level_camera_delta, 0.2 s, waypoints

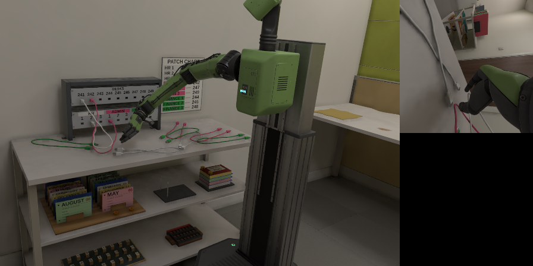R -334 545 1560, -67 67 -32, 33 -12 -94, 17, tips 15 25 124, 15 69 125, 6 43 74, -10 40 66. Base. Camera 1352, 2 30 95, 100 -7 0

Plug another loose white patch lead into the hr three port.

R499509500502505501501t500500500i500500500m500500500r500501500 B500500500
